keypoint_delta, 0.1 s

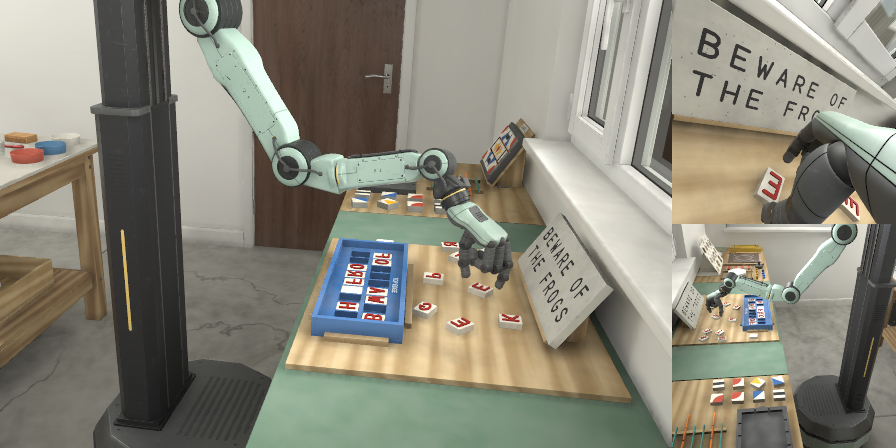R 339 559 1275, 2 100 -2, 72 -3 -69, 40, tips 19 16 149, 19 97 150, 8 53 89, -13 48 80. Base. Camera 614, 1 33 94, 100 -3 0

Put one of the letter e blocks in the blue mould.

R500514500506500494494500506t500507500i500493500m500500500r500500500 B500500500
